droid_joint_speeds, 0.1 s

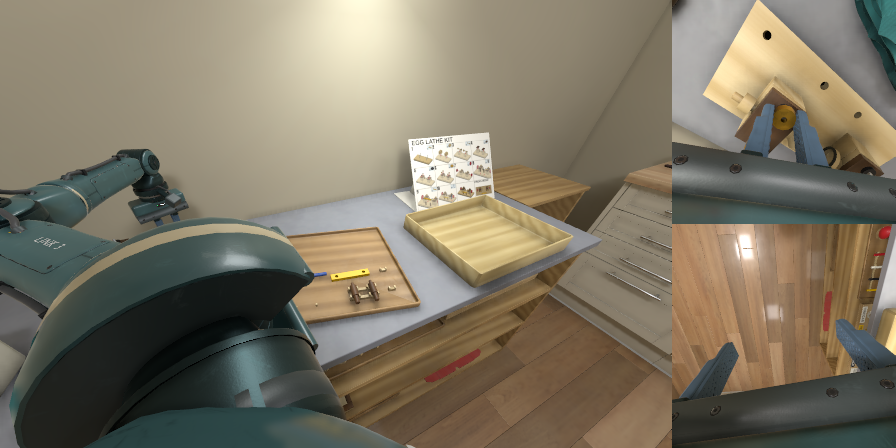R joints 126 22 -105 78 -57 97 -126, 479 -95 334, 0 0 -100, 0 100 0, 110. L joints 89 132 -91 68 91 -88 41, -34 750 111, 0 0 -100, -96 -27 0, 23. Torso joints 370. Base. Head 57 34. Camera 77 74 497, 45 69 -57, 84 -54 0

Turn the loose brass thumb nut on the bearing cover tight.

[0.00, 0.00, 0.00, 0.00, 0.00, 0.00, 0.00, 0.00, 0.00, 0.01, 0.00, 0.01, 0.00, 0.01, -1.96, 1.00, 0.000, 0.000, 0.000, 0.00, 0.00, 0.00]
